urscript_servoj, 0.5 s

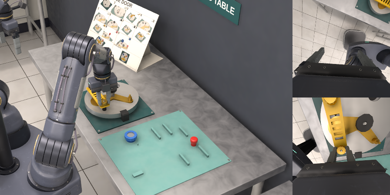R joints -41 41 -13 95 -11 55 -33, 434 4 85, 0 0 -100, 94 -34 0, 27. L joints -30 -28 -13 107 -26 105 13, 218 312 309, 0 0 -100, 0 -100 0, 110. Torso joints 511. Base. Camera -436 -1137 1172, 56 57 -60, 72 -70 1
servoj([-0.7092, 0.7175, -0.2220, 1.6579, -0.1866, 0.9666, -0.5770]) # right
rq_move(191) # right
servoj([-0.5220, -0.4833, -0.2305, 1.8692, -0.4549, 1.8365, 0.2225]) # left
rq_move(0) # left
set_torso([0.511])
set_base([0.000, 0.000, 0.0000])

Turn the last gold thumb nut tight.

servoj([-0.9148, 0.7709, -0.5228, 1.6590, 0.0623, 0.9542, 0.3816]) # right
rq_move(214) # right
servoj([-0.5222, -0.4826, -0.2296, 1.8661, -0.4544, 1.8387, 0.2222]) # left
set_torso([0.510])
set_base([0.000, 0.000, 0.0003])
